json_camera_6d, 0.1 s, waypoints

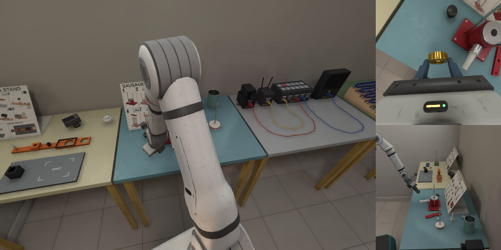R -163 119 857, -21 38 90, 66 -62 42, 48. Base. Camera 775, 0 -74 -67
{"arm": {"position": [-0.163, 0.119, 0.857], "rotation": [-0.718, -0.686, 0.119, 0.663, -0.622, 0.416], "gripper": 0.048}, "base": [0.000, 0.000, 0.000]}

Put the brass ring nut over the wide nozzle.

{"arm": {"position": [-0.129, 0.127, 0.870], "rotation": [-0.548, -0.826, 0.130, 0.817, -0.495, 0.294], "gripper": 0.038}, "base": [0.000, 0.000, 0.000]}
